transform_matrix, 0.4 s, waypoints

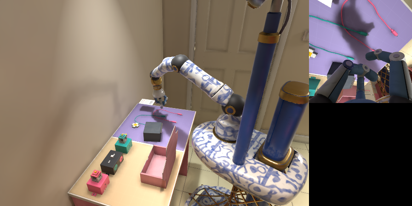R 601 -71 114, -12 -6 -99, -92 -38 14, 31, tips 0 28 102, 18 11 133, -18 11 133. Base. Camera -244 846 892, 61 -61 -51, -73 -69 -4
matrix: 0.381 -0.917 -0.121 0.601 -0.925 -0.376 -0.062 -0.071 0.011 0.135 -0.991 0.114; gripper: 0.031; thumb: 0.000 0.028 0.102; index: 0.018 0.011 0.133; middle: -0.018 0.011 0.133
base: 0.000 0.000 0.000

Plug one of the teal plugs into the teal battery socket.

matrix: 0.439 -0.886 -0.149 0.623 -0.898 -0.432 -0.081 -0.095 0.007 0.170 -0.985 0.036; gripper: 0.032; thumb: 0.000 0.029 0.102; index: 0.018 0.011 0.132
